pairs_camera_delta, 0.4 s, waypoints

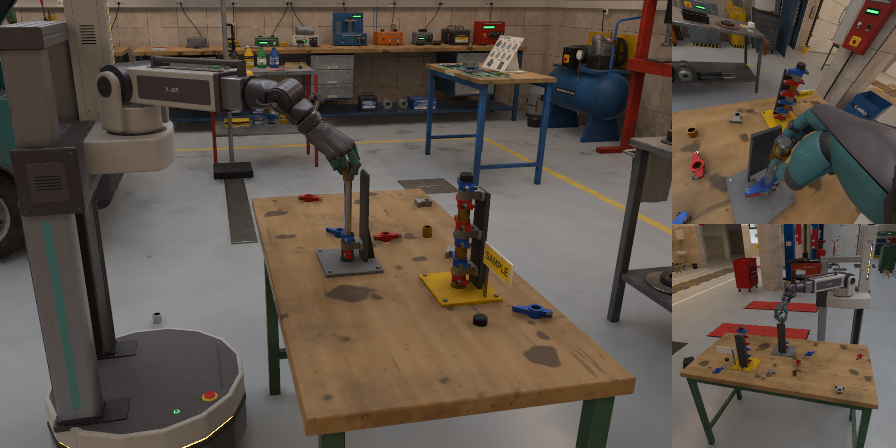R 27 -128 1499, 23 77 60, 78 22 -58, 19, tips 16 31 121, 24 65 123, 6 65 122, -8 29 64, -17 31 56. Base. Camera 637, 0 -94 -34

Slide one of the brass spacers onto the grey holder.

position x=-1 y=+63 z=+23 rotation rx=+0.9 ry=+0.3 rz=-0.6 grip=-14 thumb thumb_x=+1 thumb_y=+19 thumb_z=-7 index index_x=-2 index_y=-9 index_z=-2 middle middle_x=+0 middle_y=-9 middle_z=-3 ring ring_x=+0 ring_y=-1 ring_z=+0 little little_x=+0 little_y=+0 little_z=+1 | base forward=+0 left=+1 turn_left=+0.0
